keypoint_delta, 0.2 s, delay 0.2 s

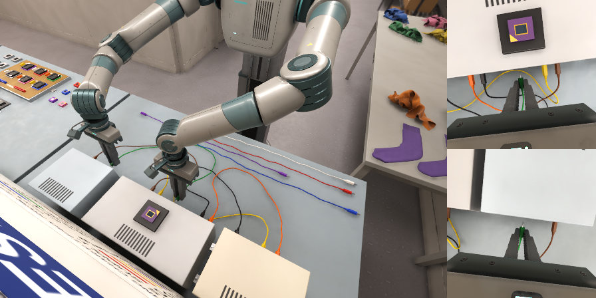R -416 642 446, -7 99 -15, -89 0 46, 13. L -145 643 308, -7 99 -15, -89 0 45, 13. Base. Camera 729, 1 78 62, 100 -1 0

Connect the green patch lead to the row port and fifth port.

R498503498489499505510499493 L499502497510500494489500505 B500500500
